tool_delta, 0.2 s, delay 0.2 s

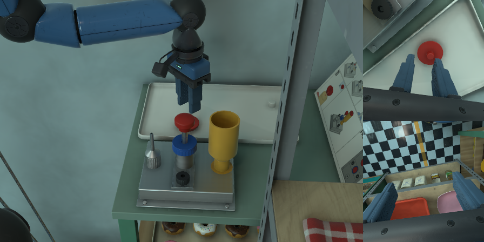R -160 520 208, 0 100 0, 9 0 100, 94. L 12 596 825, 2 100 1, -62 1 79, 32. Base. Camera 682, -1 62 79, 100 1 0

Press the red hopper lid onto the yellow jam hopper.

R500500500 L493515528500502500500 B500500500
